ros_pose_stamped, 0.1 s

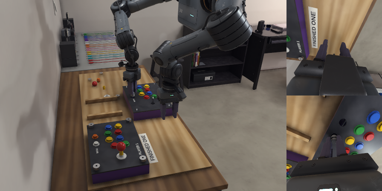R 352 -48 100, 0 0 -100, -76 -65 0, 17. L 268 298 142, 0 0 -100, -100 0 0, 40. Base. Camera 597 1168 720, -22 -86 -46, -97 25 0
right_pose: {position: {x: 0.3524, y: -0.0475, z: 0.0996}, orientation: {x: -0.908, y: 0.418, z: 0.001, w: 0.001}}
right_gripper: {position: 0.0166}
left_pose: {position: {x: 0.2676, y: 0.2981, z: 0.1425}, orientation: {x: -0.708, y: 0.706, z: 0.001, w: 0.002}}
left_gripper: {position: 0.0400}
base: {forward: 0.0000, left: 0.0000, turn_left: 0.000}

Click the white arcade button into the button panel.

right_pose: {position: {x: 0.3528, y: -0.0481, z: 0.0987}, orientation: {x: -0.909, y: 0.418, z: 0.001, w: 0.002}}
right_gripper: {position: 0.0106}
left_pose: {position: {x: 0.2673, y: 0.2981, z: 0.1427}, orientation: {x: -0.708, y: 0.706, z: 0.001, w: 0.001}}
base: {forward: 0.0000, left: 0.0001, turn_left: 0.000}
